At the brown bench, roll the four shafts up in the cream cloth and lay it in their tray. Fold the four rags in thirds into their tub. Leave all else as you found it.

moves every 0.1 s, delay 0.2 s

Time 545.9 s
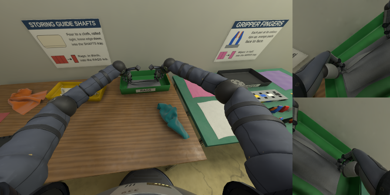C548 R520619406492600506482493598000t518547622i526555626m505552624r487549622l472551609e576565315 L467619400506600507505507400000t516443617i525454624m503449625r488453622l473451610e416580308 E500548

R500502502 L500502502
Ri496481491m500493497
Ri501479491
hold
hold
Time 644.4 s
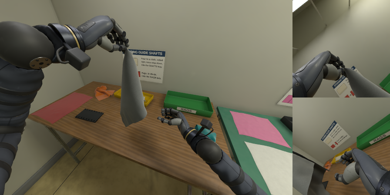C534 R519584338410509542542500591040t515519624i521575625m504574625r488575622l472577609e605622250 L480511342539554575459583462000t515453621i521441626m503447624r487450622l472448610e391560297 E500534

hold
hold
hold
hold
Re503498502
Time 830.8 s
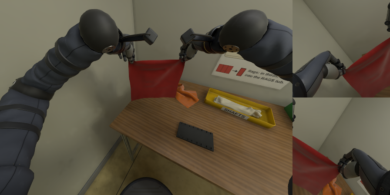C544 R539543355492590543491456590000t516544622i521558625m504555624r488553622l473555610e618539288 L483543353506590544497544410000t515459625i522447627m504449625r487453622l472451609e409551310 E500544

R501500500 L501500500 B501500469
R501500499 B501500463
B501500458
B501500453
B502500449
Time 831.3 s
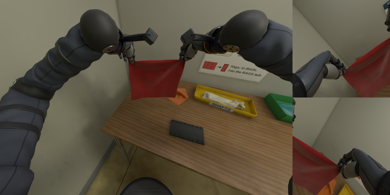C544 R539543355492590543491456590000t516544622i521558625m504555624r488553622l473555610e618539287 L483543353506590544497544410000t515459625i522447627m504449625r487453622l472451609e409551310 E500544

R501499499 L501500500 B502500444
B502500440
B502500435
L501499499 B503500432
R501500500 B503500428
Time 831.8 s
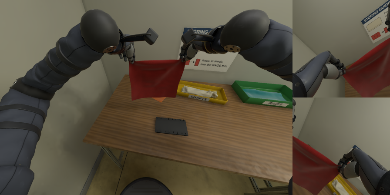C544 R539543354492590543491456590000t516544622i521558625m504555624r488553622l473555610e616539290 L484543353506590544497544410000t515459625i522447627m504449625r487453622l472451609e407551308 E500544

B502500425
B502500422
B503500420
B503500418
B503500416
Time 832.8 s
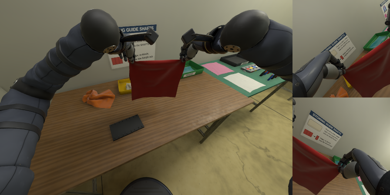C544 R539543355492590543491456590000t516544622i521558625m504555624r488553622l473555610e615539291 L484543353506590544497544410000t515459625i522447627m504449625r487453622l472451609e407551307 E500544

B503500412
B503500413
B503500415
B503500416
B503500418
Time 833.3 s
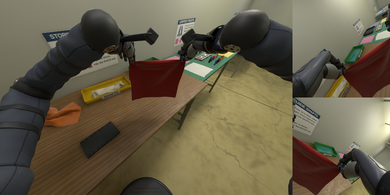C544 R539543355492590543491456590000t516544622i521558625m504555624r488553622l473555610e618539287 L484543353506590544497544410000t515459625i522447627m504449625r487453622l472451609e410551310 E500544

B503500420
B503500423
B503500426
B502500430
B502500434
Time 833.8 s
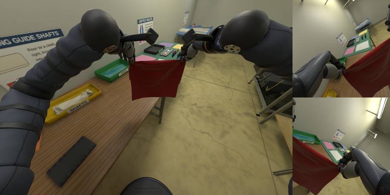C544 R539543355492590543491456590000t516544622i521558625m504555624r488553622l473555610e618539287 L484543353506590544497544410000t515459625i522447627m504449625r487453622l472451609e410551310 E500544

B502500438
B503500441
R499500500 B502500446
L499500500 B502500451
B502500456
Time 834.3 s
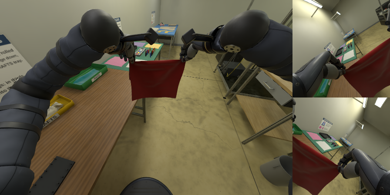C544 R539543355492590543491456590000t516544622i521558625m504555624r488553622l473555610e618539287 L484543353506590544497544410000t515459625i522447627m504449625r487453622l472451609e410551310 E500544

R499499499 B502500460
B501500466
L499500500 B501500472
B501500477
B501500482
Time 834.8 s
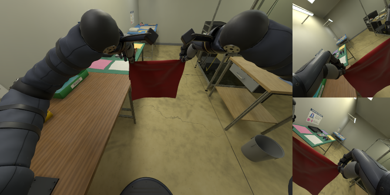C544 R539543355492590543491456590000t516544622i521558625m504555624r488553622l473555610e617539287 L484543353506590544497544410000t515459625i522447627m504449625r487453622l472451609e409551310 E500544

R498500500 L498500500 B500500488
hold
B502500499
B507500500
B515500500
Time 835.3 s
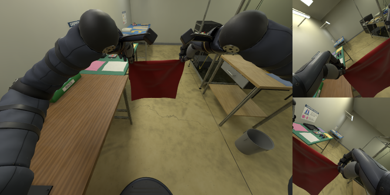C544 R539543355492590543491456589000t516544622i521558625m504555624r488553622l473555610e617539288 L483543353506590544497544410000t515459625i522447627m504449625r487453622l472451609e409551310 E500544

B523500500
B530500500
B536500499
B542500499
L500500500 B549500499
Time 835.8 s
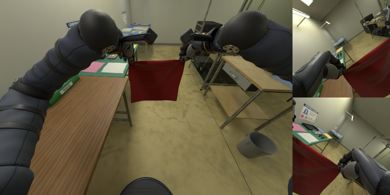C544 R539543355492590543491456590000t516544622i521558625m504555624r488553622l473555610e617539286 L483543353506590544497544410000t515459625i522447627m504449625r487453622l472451609e409551308 E500544

B554500500
B559500500
B563500500
B567500500
B570500500
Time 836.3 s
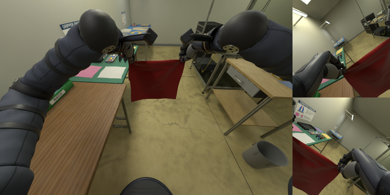C544 R539543355492590543491456590000t516544622i521558625m504555624r488553622l473555610e617539288 L483543353506590544497544410000t515459625i522447627m504449625r487453622l472451609e409551310 E500544

B572500500
B573500500
B573500500
B573500500
B572500500
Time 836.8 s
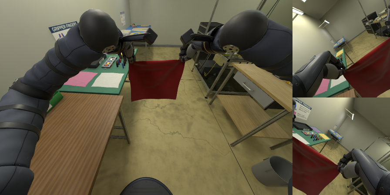C544 R539543355492590543491456590000t516544622i521558625m504555624r488553622l473555610e617539287 L483543353506590544497544410000t515459625i522447627m504449625r487453622l472451609e409551310 E500544

B570500500
B568500500
B565500500
B560500500
B555500500
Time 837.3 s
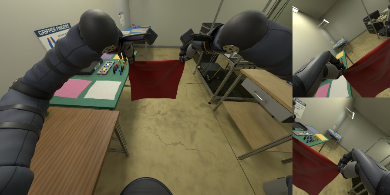C544 R539543355492590543491456590000t516544622i521558625m504555624r488553622l473555610e617539287 L483543353506590544497544410000t515459625i522447627m504449625r487453622l472451609e409551310 E500544

B550500500
B544500500
B538500500
B531500500
B524500501
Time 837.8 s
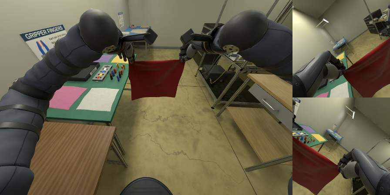C544 R539544355492590543491457590000t516544622i521558625m504555624r488553622l473555610e617539287 L483543353506590543497544410000t515459625i522447627m504449625r487453622l472451609e409551309 E500544

B517500501
B510500500
B503500501
B500500506
B501500514
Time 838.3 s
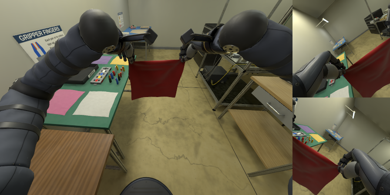C544 R539543355492590543491457590000t516544622i521558625m504555624r488553622l473555610e617539287 L483543353506590543497544410000t515459625i522447627m504449625r487453622l472451609e409551309 E500544

B502500522
B502500529
R498500502 B503500535
B504500541
L499499499 B505500548
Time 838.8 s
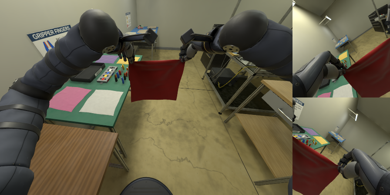C544 R539543355492590543491456590000t516544622i521558625m504555624r488553622l473555610e617539287 L483543353506590544497544410000t515459625i522447627m504449625r487453622l472451609e409551310 E500544

L498500500 B505500554
R499500501500499500500 B505500560
B506500564
R499500499 B507501569
B507501573
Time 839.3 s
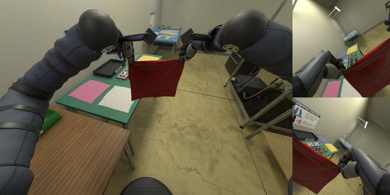C544 R538543355491590543491456589000t516544622i521558625m504555624r488553622l473555610e617539288 L483543353506590544497544410000t515459625i522447627m504449625r487453622l472451609e409551310 E500544

Rt501509497 L499500500 B507501577
L499500499500499500500 B507501580
Rl500499500 B508501582
Rt501509496m500498500 B508501584
B508501585
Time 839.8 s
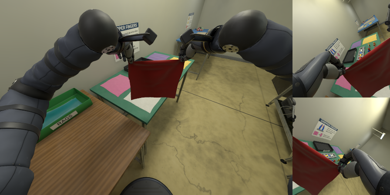C544 R538543355491590543491456589000t516545622i521558625m504555624r488553622l473555610e617539288 L483543353505590544497544410000t515459625i522447626m504449625r487453622l472451609e409551310 E500544

B508501585
Ri500490497 B508501585
Rr500499500 B508501585
Rt501510496m500498499 B508501583
Rl500499500 B507501581
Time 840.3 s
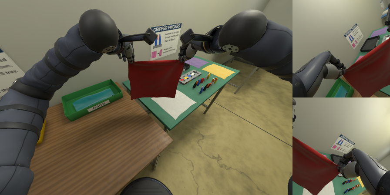C544 R538543355491590543491456590000t516544622i521557625m504554624r488552622l473554610e617539288 L483543353505590544497544410000t515459625i522447626m504449625r487453622l472451609e409551310 E500544

B507501578
B507501575
B507501571
B506501567
B506501562
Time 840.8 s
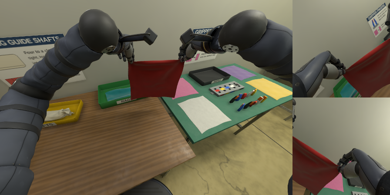C544 R538543355491590543491456590000t516544622i522557625m504554624r488552622l473553610e617539288 L483543353505590544497544410000t515459625i522447626m504449625r487453622l472451609e409551310 E500544

B505501557
B504501551
B504501545
R501499499 L501499500 B504501538
B503501531
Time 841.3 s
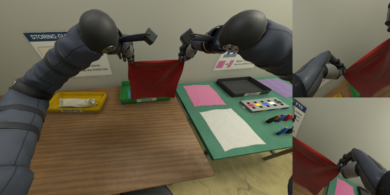C544 R538543355491590543491456589000t516544622i522557625m504554624r488552622l473553610e617539288 L483543353505590544497544410000t515459625i522447626m504449625r487453622l472451609e409551310 E500544

R502500500 L501500500 B502501524
B501501517
R502500498 L502499499500501500500 B500501510
hold
hold
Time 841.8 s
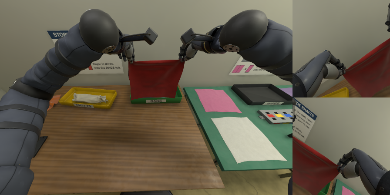C544 R539543355491590543491456589000t516544622i522557625m504554624r488552622l473553610e618539287 L483543353506590544497544410000t515459625i522447626m504449625r487453622l472451609e409551310 E500544

hold
hold
B500500500
hold
hold
